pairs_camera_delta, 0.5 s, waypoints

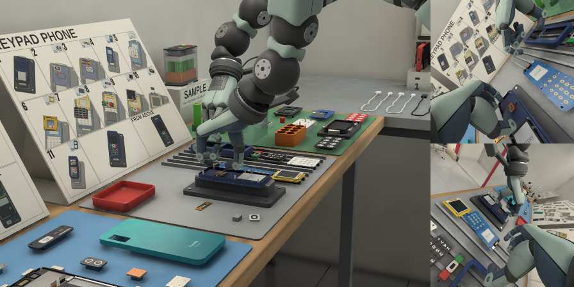R 22 -11 1130, 11 97 23, -44 25 -86, 35, tips 13 7 93, 13 72 94, 5 36 62, -8 33 55. L 5 43 993, -3 96 28, 89 15 -42, 12, tips 14 -22 90, 15 -57 92, 5 -36 62, -8 -34 55. Base. Camera 354, -2 -96 -28

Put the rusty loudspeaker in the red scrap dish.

R: position x=+0 y=+0 z=+0 grip=+1 thumb thumb_x=+0 thumb_y=-1 thumb_z=+1 index index_x=+0 index_y=+0 index_z=+0 middle middle_x=+0 middle_y=+0 middle_z=-1 ring ring_x=+0 ring_y=+0 ring_z=-1 | L: position x=+0 y=+10 z=+3 rotation rx=+0.7 ry=+0.7 rz=+0.6 grip=+1 thumb thumb_x=+0 thumb_y=+0 thumb_z=+0 index index_x=+0 index_y=+0 index_z=+0 middle middle_x=+0 middle_y=+0 middle_z=-1 ring ring_x=+0 ring_y=+0 ring_z=-1 | base forward=+0 left=+0 turn_left=+0.0
